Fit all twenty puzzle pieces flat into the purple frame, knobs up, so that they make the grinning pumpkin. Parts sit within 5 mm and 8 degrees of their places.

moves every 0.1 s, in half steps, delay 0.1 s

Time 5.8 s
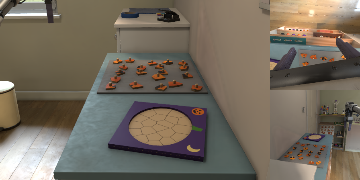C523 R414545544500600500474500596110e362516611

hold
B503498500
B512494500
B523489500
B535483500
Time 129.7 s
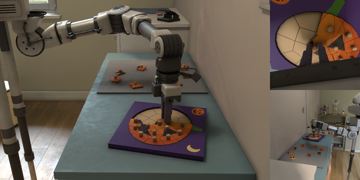C523 R523608444499600500522500403022e487542526

hold
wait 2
R500484504
R500468510500502500500
R501456532500508500500
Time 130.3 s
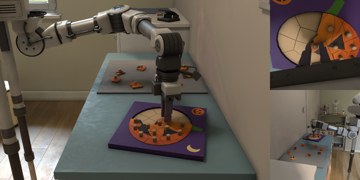C523 R523606444499600500522500402022e487542527

R504456558500514500510
R512462586500522500500
R512474600500528500500
R512486608500532500500
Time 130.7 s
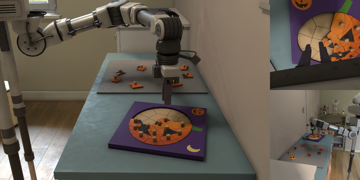C523 R525597458499600500510500400022e485537537

R513494612500532500500
R513498612500532502500
R513500612502532502500
R513502612502532500500
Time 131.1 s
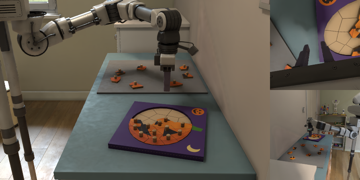C523 R528596482499600500486499401032e480536556

R515502611500532500500
R515500611500532500500
R513500612500532500500
R512500610500534500500
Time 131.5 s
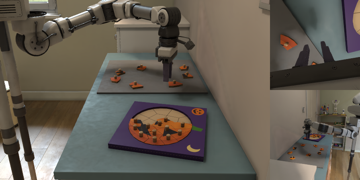C523 R531596506500600500463500407032e473538572

R513500612500534500500
R513500612502532500500
R513500612502532500500
R514500610500532500500
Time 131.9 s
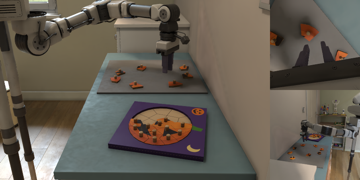C523 R533596529500600500442500419032e464540585

R515500611500532502500
R513500612500532500500
R513500612500532500500
R515500611500532500500
